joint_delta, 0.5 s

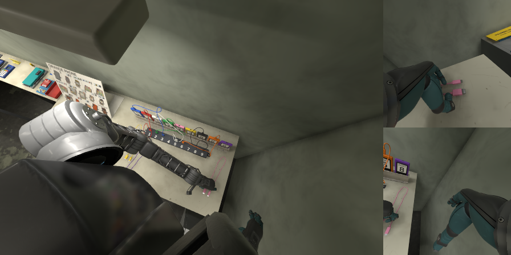R joints -54 12 4 142 5 -52 9, 251 -266 257, -1 0 -100, 100 0 -1, 96, tips 15 -12 123, 21 106 124, 4 106 125, -13 107 122. L joints 2 15 -71 77 0 -24 29, 214 -92 20, -13 -16 -98, -67 74 -3, 14, tips 18 -27 106, 17 -68 108, 6 -43 75, -10 -40 66. Torso joints 695. Base. Camera 191 42 970, 19 25 -95, 80 -59 0

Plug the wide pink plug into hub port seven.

R499500500500500501500500 L472473517438459545505499t500500500i500500500m500500500r500500500 B500500500
